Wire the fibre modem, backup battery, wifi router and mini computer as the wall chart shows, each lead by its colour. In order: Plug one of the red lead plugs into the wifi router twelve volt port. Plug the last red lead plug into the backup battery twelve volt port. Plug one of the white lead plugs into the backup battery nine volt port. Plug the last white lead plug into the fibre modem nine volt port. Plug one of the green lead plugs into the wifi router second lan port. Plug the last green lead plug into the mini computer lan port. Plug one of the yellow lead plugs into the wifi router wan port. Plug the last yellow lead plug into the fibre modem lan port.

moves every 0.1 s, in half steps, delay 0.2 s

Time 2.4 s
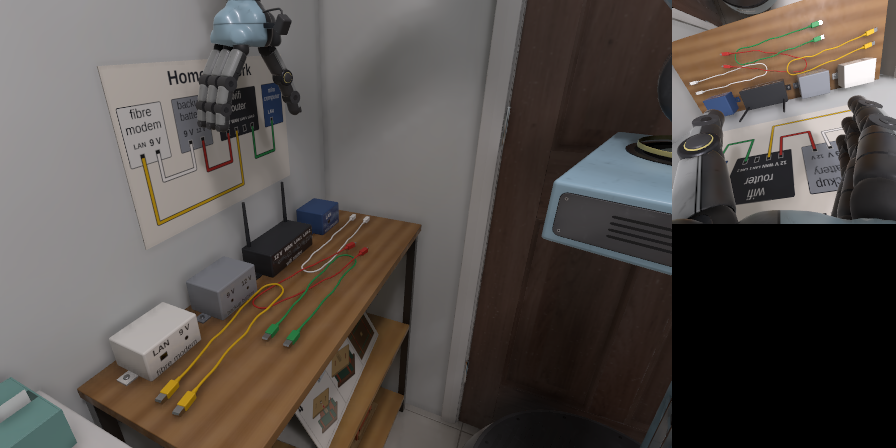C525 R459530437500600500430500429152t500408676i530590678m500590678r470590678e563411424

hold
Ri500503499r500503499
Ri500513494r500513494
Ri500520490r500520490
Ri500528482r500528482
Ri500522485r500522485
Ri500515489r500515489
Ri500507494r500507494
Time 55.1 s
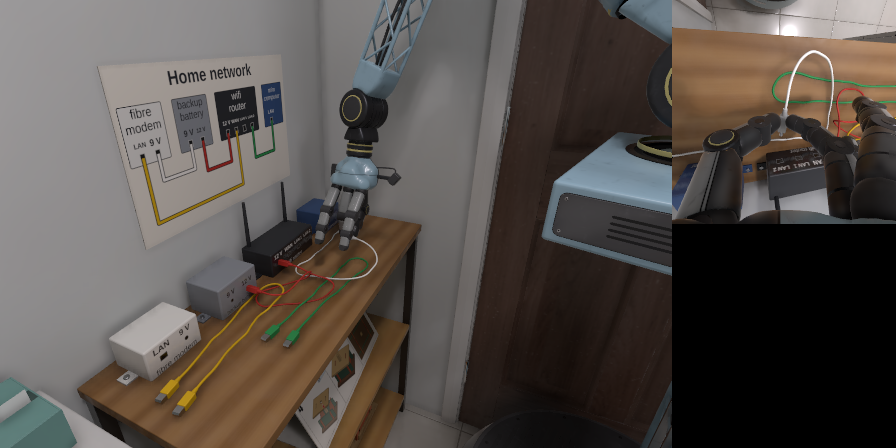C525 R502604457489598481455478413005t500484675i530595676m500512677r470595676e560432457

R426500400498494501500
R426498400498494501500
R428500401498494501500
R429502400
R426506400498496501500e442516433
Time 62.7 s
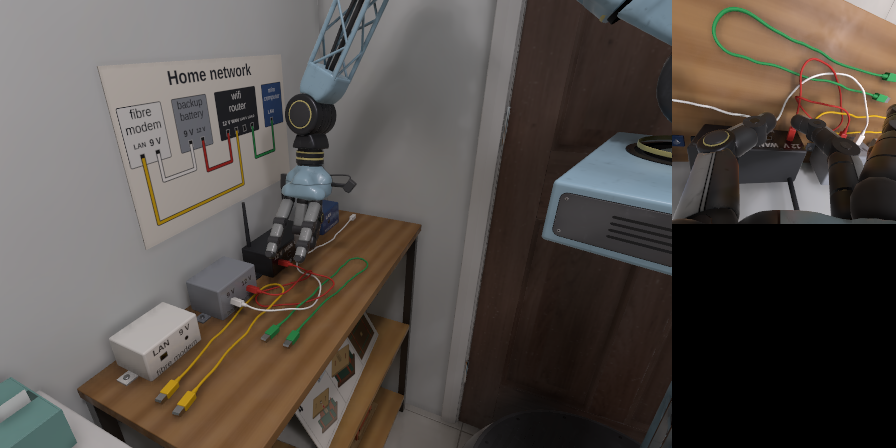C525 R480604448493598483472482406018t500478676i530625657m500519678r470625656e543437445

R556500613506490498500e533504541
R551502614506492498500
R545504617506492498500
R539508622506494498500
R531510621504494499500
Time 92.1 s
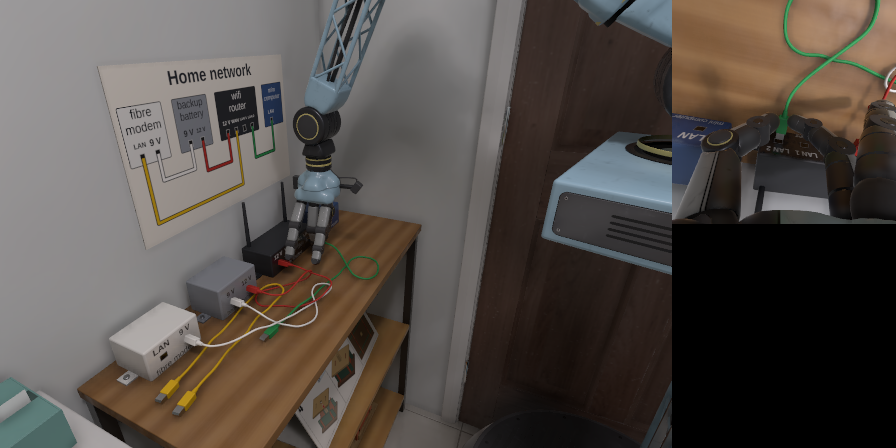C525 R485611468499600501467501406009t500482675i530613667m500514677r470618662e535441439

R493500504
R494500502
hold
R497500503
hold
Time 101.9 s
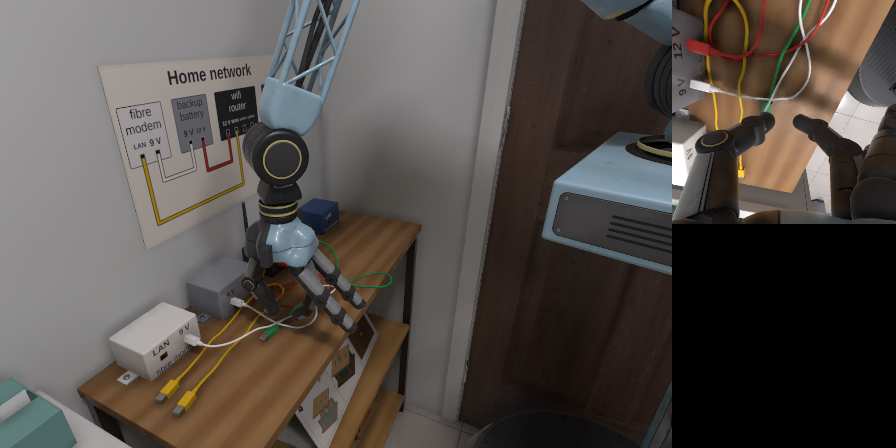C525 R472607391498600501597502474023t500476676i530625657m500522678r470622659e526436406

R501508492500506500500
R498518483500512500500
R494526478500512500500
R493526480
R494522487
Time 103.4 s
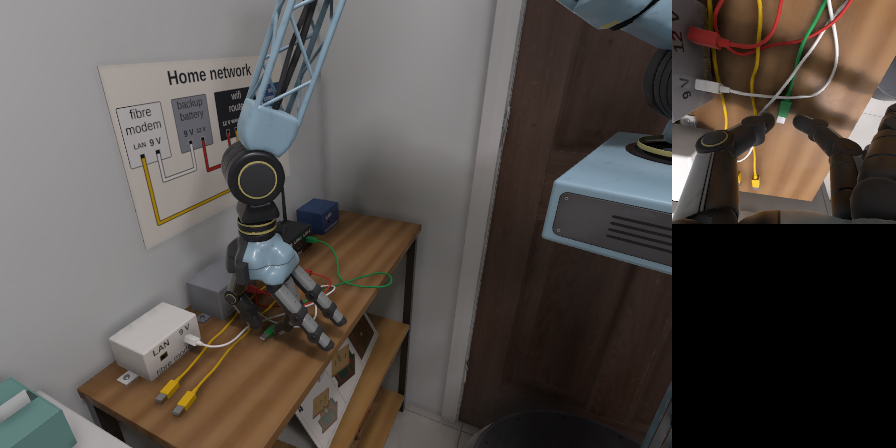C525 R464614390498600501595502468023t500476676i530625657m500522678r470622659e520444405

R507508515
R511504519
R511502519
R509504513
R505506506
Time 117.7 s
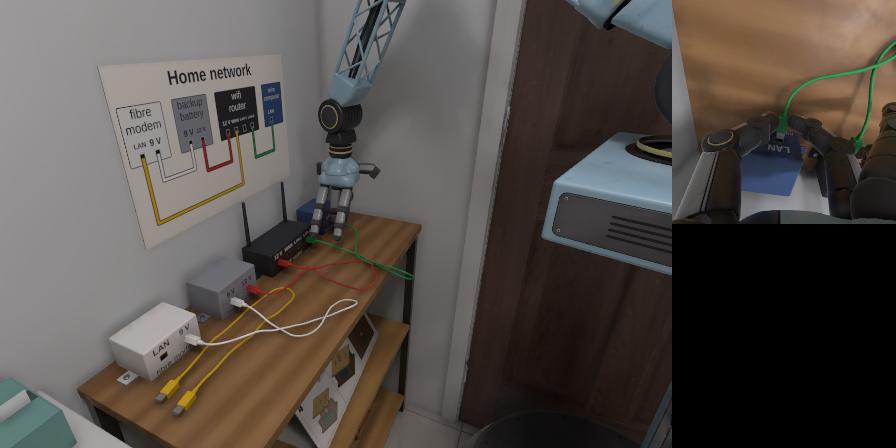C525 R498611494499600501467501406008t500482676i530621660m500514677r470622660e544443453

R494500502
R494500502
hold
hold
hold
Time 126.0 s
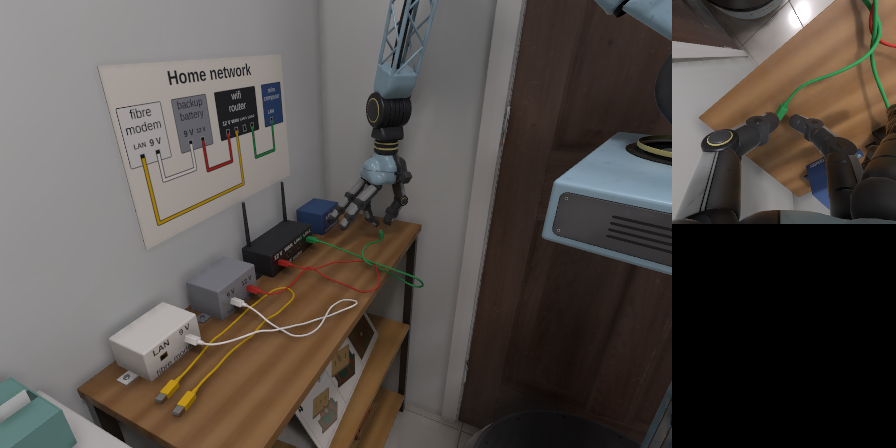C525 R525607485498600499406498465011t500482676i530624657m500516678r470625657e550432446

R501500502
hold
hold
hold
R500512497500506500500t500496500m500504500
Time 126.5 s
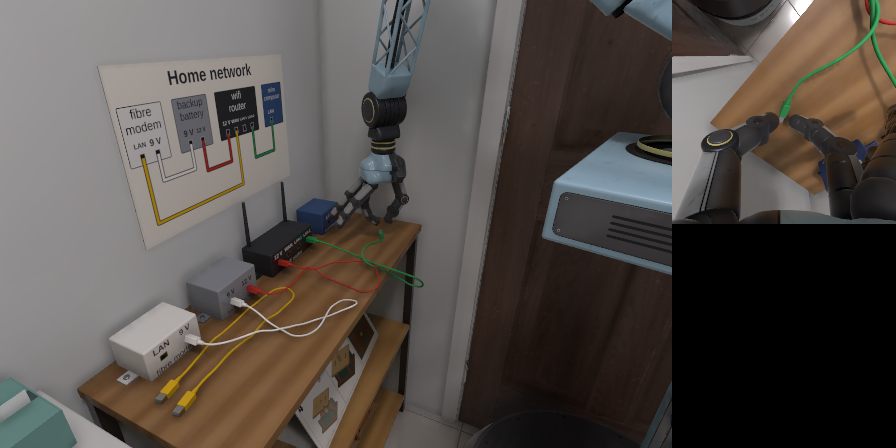C525 R526607486502600501403502475011t500482676i530624657m500516678r470625657e546432442

R499526496500514500500t500494500m500505500
R498536494500516500500t500495500m500505500
R496536495500514500500
R499532496
R499524498501504502500
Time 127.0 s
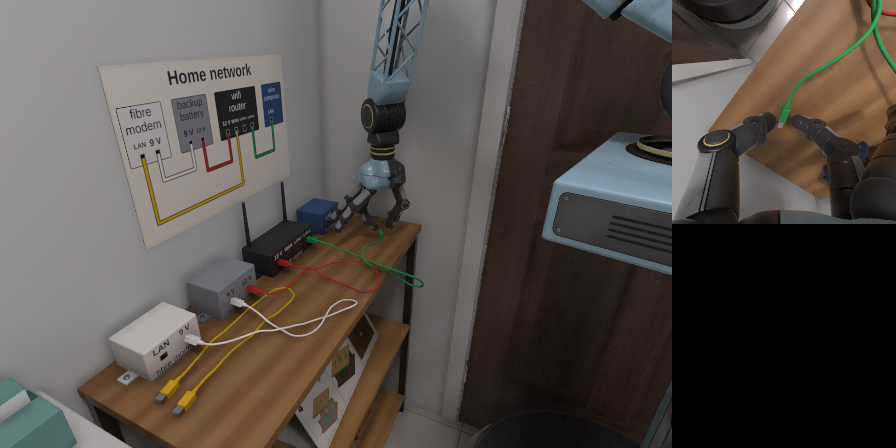C525 R525611485502600500402502482020t500477676i530624657m500520678r470625657e543436443

R500516500
R503512500
hold
hold
hold
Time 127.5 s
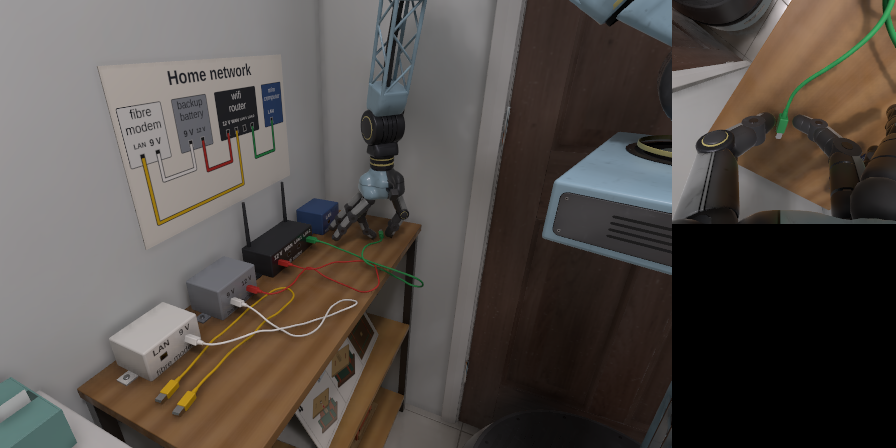C525 R525617485502600501401502486022t500476676i530624657m500522678r470625657e541440446

R504500505
R509498508
R513496509
R512494508
R511494504
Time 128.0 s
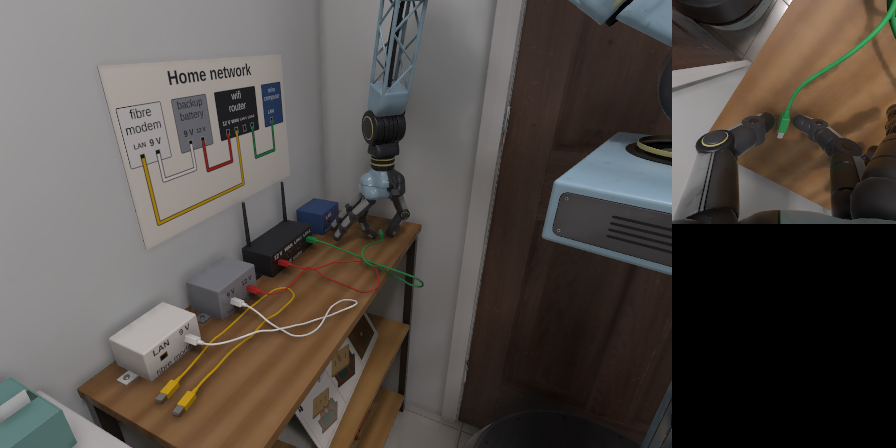C525 R526617485501600501401502485022t500476676i530624657m500522678r470625657e542440447

R511494501
R511494498
R513492500
R513494500
R514494501
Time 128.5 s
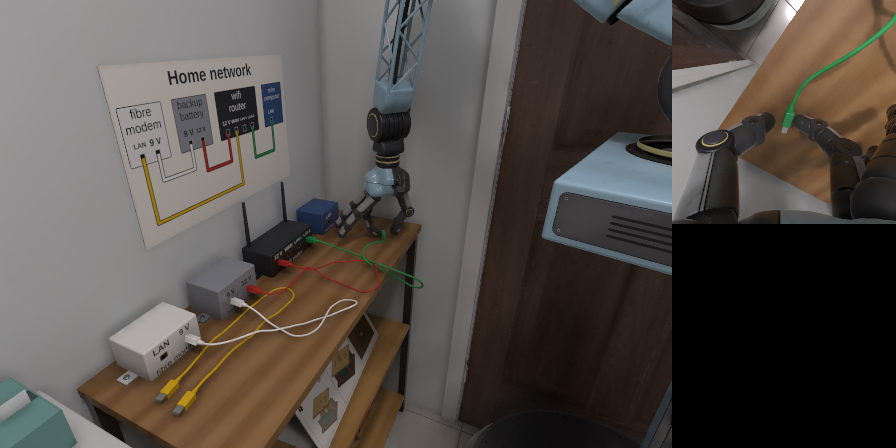C525 R529615486501600501401501485022t500476676i530624657m500522678r470625657e544438448

R513494500
R514496498
R514496498
R513496500
R510492499
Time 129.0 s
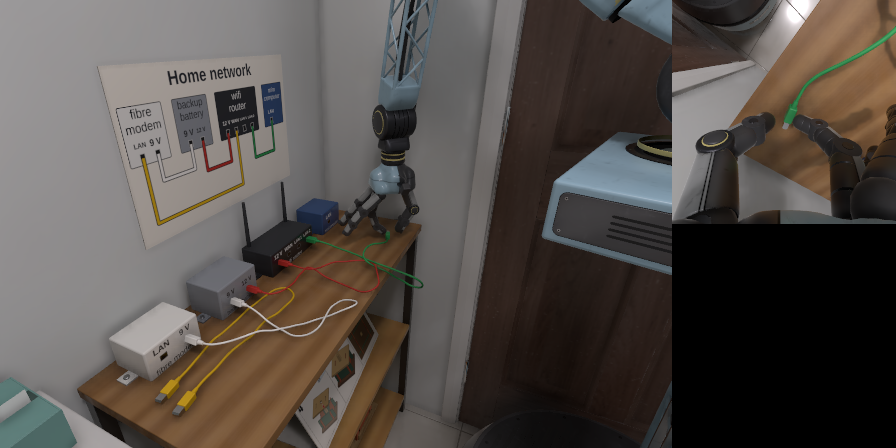C525 R532614486501600501401502485022t500476676i530624657m500522678r470625657e547436449

R506490498
R482488492499498498500
R460488487499496498500e477498467
R463492487500496500500e478500471
R485496495
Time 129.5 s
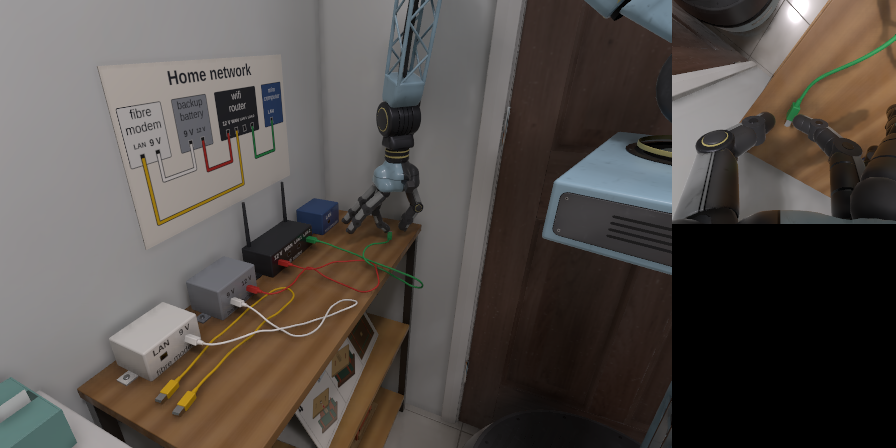C525 R533612485501600501401502485022t500476676i530624657m500522678r470625657e548434448

hold
hold
hold
hold
hold
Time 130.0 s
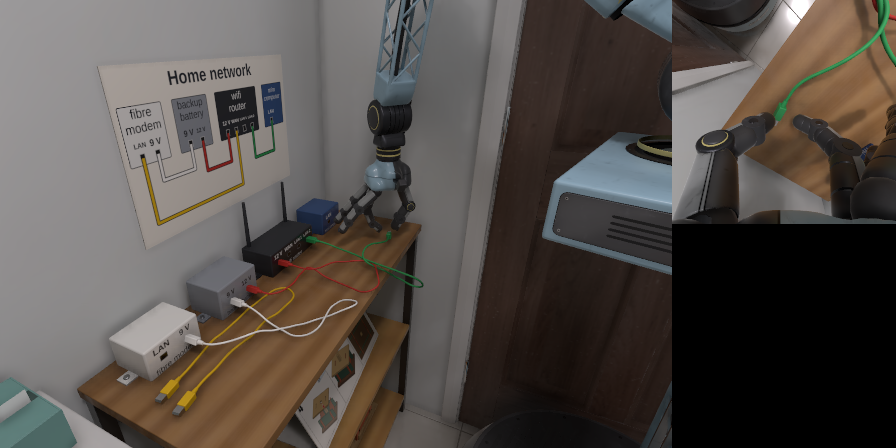C525 R528611484502600501401502484022t500476676i530624657m500522678r470625657e545434444

R493502501500512500500m500499500
R487502500500524500500t500504499i500500501m500493498r500499501
R482504500500530500500t500501500m500499500r500500499
R483508499500528500500t500503499m500496499r500499500
R489512499500518500500t500508497i500495504m500489496r500496503
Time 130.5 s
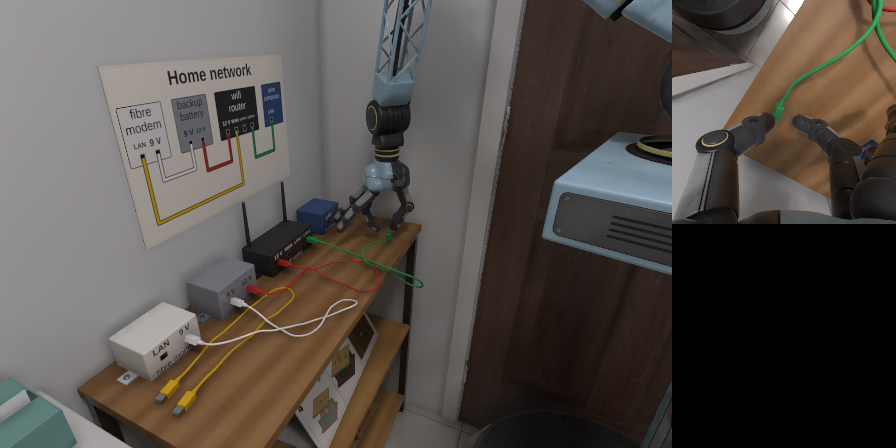C525 R527611484501600501400501491021t500477676i530625656m500521678r470625657e544435443

R497514500t500501500i500499500m500499500r500501500
R500510500t500499501i500501499m500503501r500502499
R500508500m500507503
Rt500496502
Rt500496502
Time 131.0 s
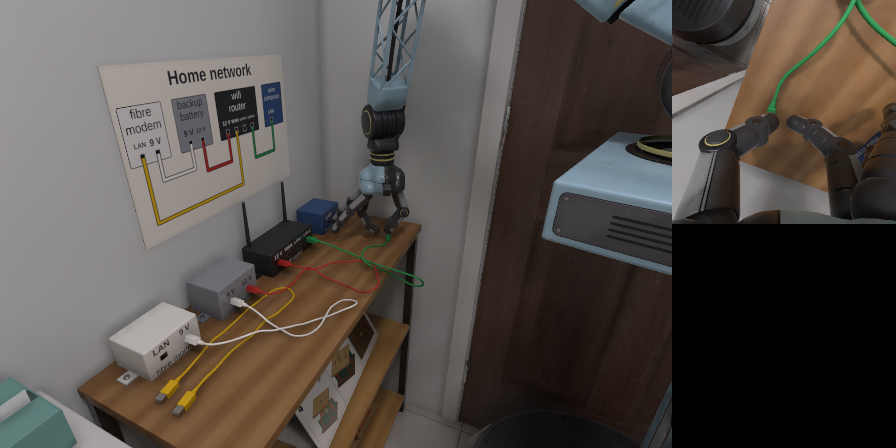C525 R525613484502600500400502505010t500482674i530623658m500515677r470624657e541438442

Rt500495502
hold
Rt500495502
R503506500498500501500t500494503
R506504500
R509502498t500493503
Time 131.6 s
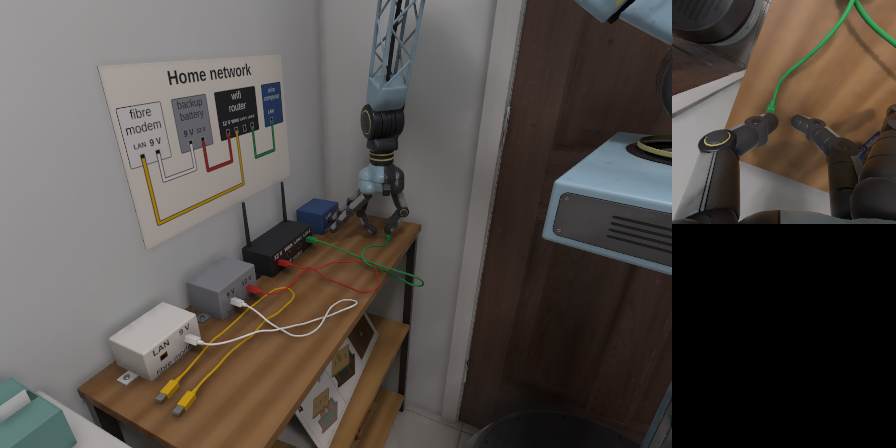C525 R525613484502600500400502504015t500481675i530625657m500519678r470625657e540438442

R511502498
R513502497
R513502497t500494502
R514500498t500497501
R516500497t500501500
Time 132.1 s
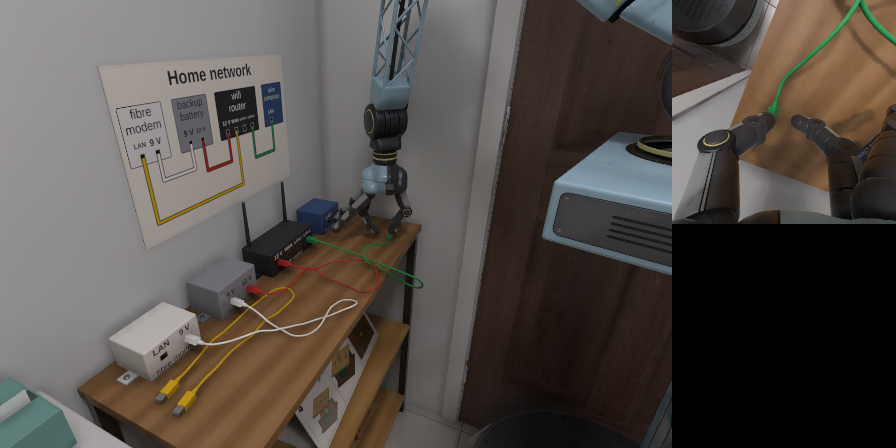C525 R527613484502600500400502504020t500475677i530625657m500519678r470625657e542437443

R515502495t500504499
R513504497t500504498
R511504498
R511504498t500502499
R509504498
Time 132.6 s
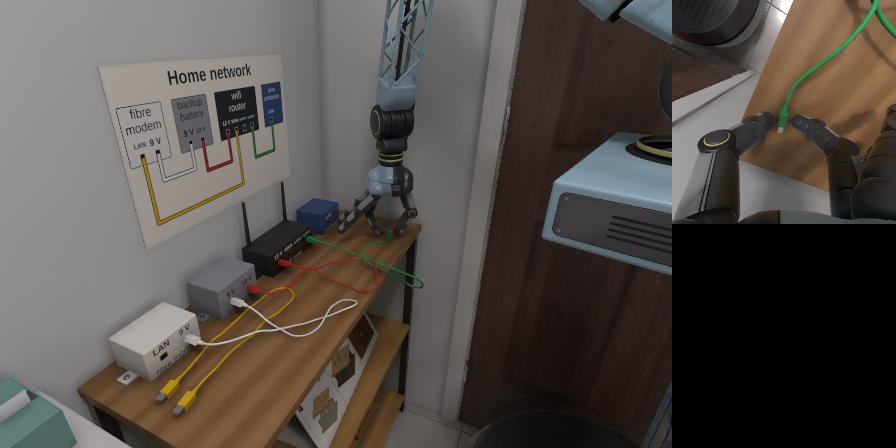C525 R530614483501600500400501504019t500477677i530625657m500519678r470625657e544436445

hold
hold
hold
R497492500m500499500
R492484499500498500500t500504499i500498502m500493498r500499501
R482484500500494500500t500502500i500499500m500498500r500499500
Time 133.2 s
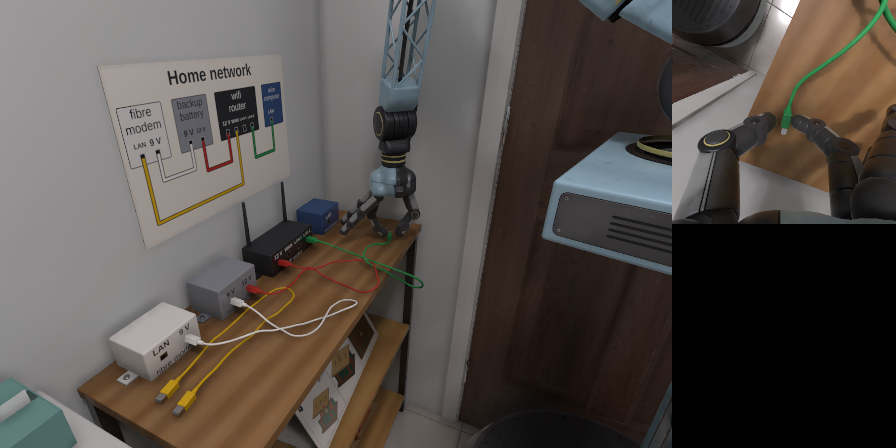C525 R532614483501600500400501504018t500478676i530625657m500519678r470625657e545436446

R473492499500490500500t500503499m500495499
R476502500500492500500t500508497i500497503m500489496r500497503
R482506500500494500500t500501500i500505496m500501500r500505496
R492510499i500505496m500504501r500505496
R497510500
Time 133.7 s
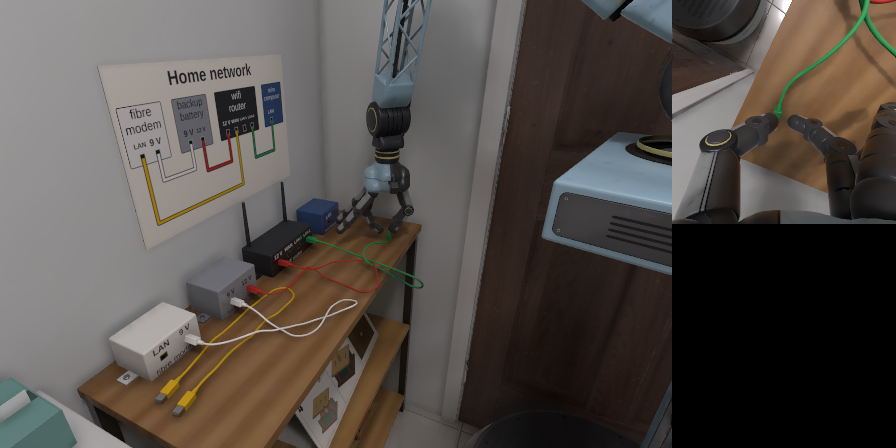C525 R527612483501600500400501499008t500482675i530620661m500513677r470620661e543435443

R500508500t500498501
hold
Rt500497501
Rt500497502
hold
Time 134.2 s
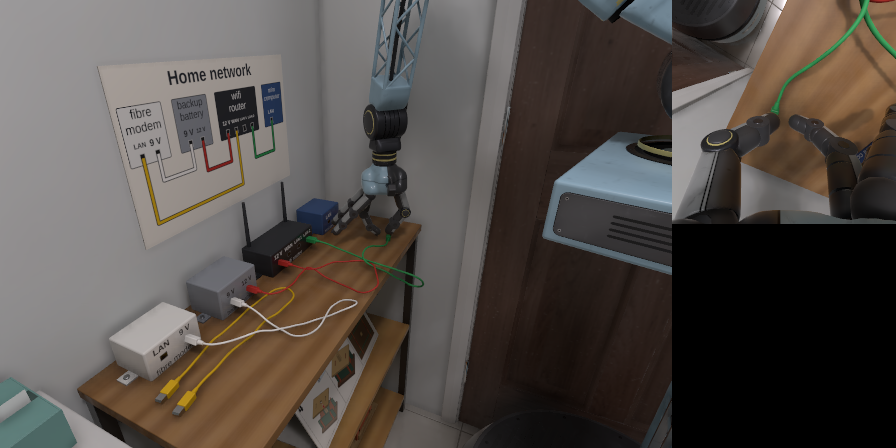C525 R526613483502600500400502498010t500483675i530624657m500516678r470625657e542437443

R503504500t500497502
R507504499
R511504498t500496502
R514502498
R514504498t500495502
R513504500
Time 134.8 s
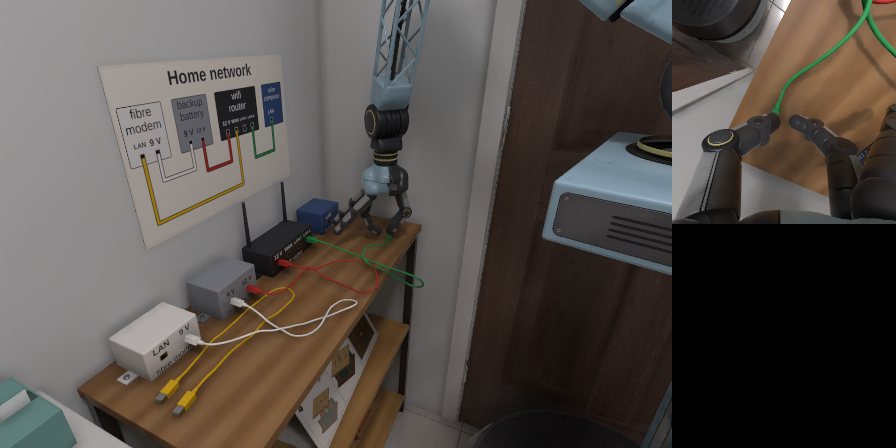C525 R527613482502600500400502498010t500483675i530624657m500516678r470625657e543436443

R513500500t500500499
R513500497t500502499
R513504497
R511506498
R510506499
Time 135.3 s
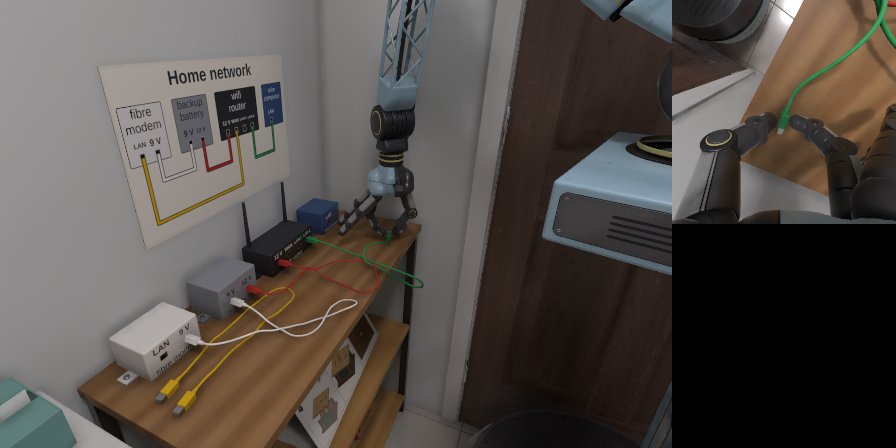C525 R530614482501600500400501498013t500480676i530624657m500516678r470625657e545436445

R507506499
R507508499
R507508499
Rm500500501
R503506500
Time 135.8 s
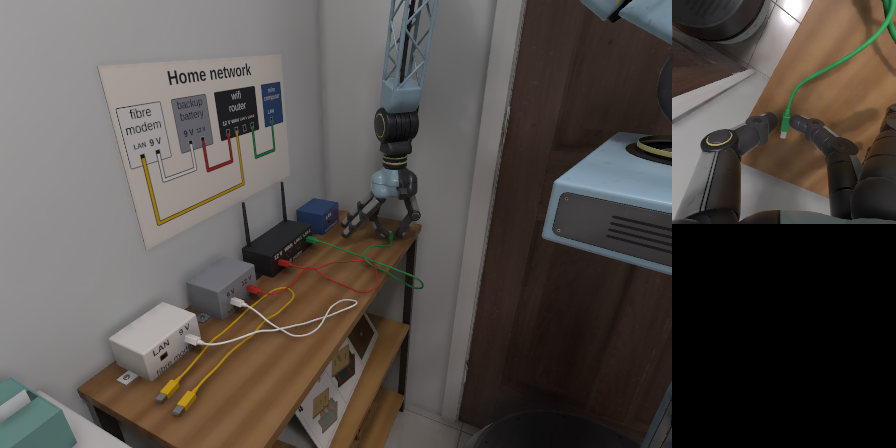C525 R532615481501600500400501498013t500481676i530624657m500517677r470625657e546436447

hold
R500500500
hold
R500498500
R500490500e495494485
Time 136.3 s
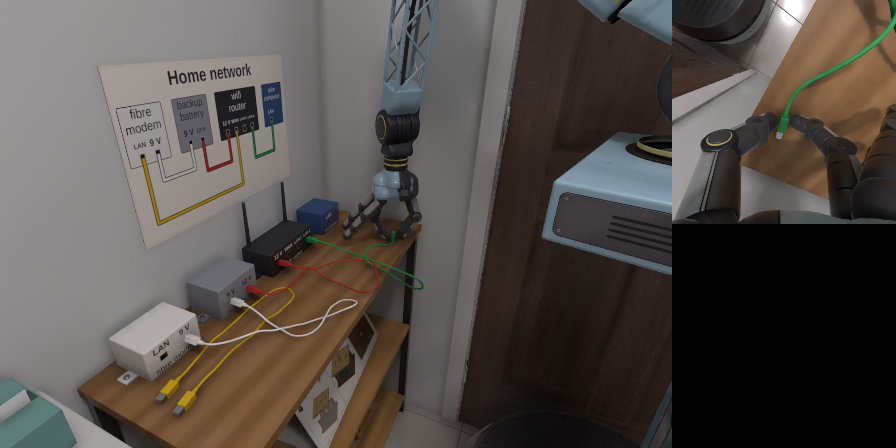C525 R533616481501600500400501498013t500481676i530624657m500517678r470625657e546437448

R500484500e496488480
R497480500e499486480
R494484500e498490486
R486490502500502500500e493496485
R476496502500504500500e487502485
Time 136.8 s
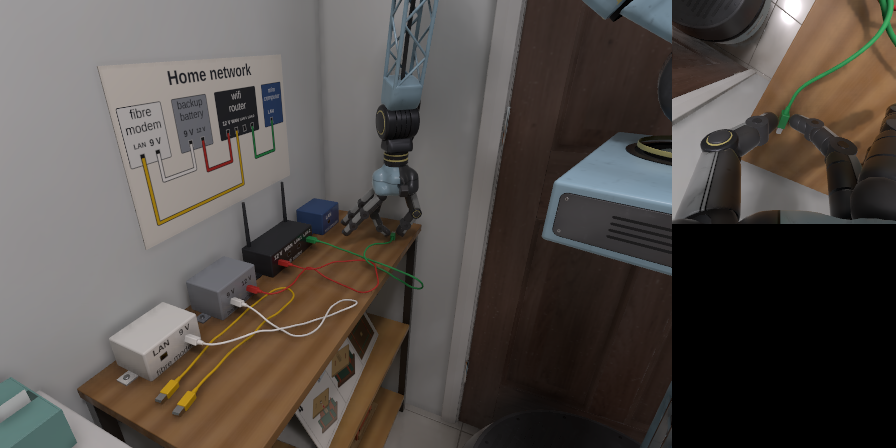C525 R533613481501600500400501498013t500481676i530624657m500517678r470625657e545435445

R479500503e485506489
R486504502502502499500e489508496
R496508501e494508502
R498512501e497510505
Re498506504
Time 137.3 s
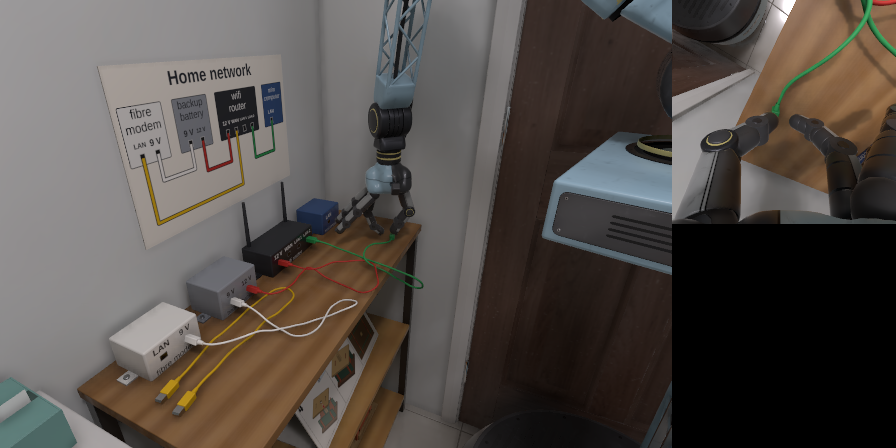C525 R528612482502600500400502501013t500481676i530624657m500517678r470625657e543435443

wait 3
R500504500
R500506500
R500508500
R500510500498500501500
R504510499t500499501
R507510499
